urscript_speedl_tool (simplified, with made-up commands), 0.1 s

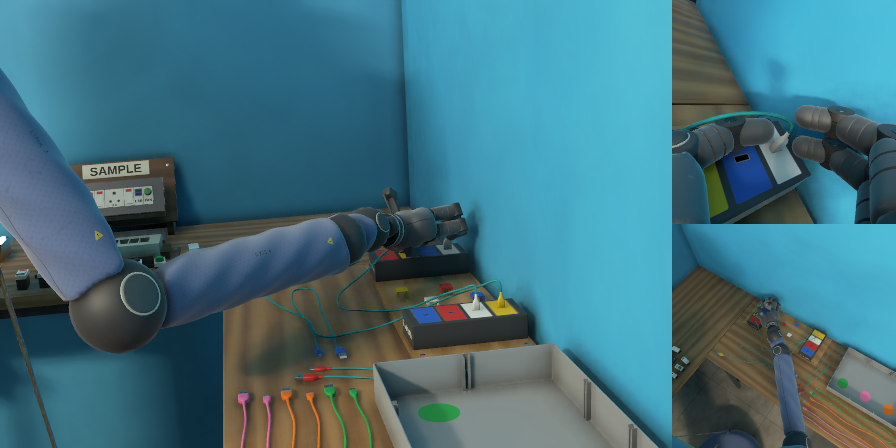R 178 452 1699, 57 25 78, 79 -45 -43, 16, tips 0 -20 159, 15 19 160, -15 19 160. Base. Camera 537, -2 24 97, 100 6 0

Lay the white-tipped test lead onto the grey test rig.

speedl(in_tool([0.017, 0.010, -0.069, 0.00, 0.00, 0.00]), a=5)
rq_move(228)
set_thumb([0.000, 0.000, 0.000])
set_index([0.000, 0.000, 0.000])
set_middle([0.000, 0.000, 0.000])
set_base([0.000, 0.000, 0.00])
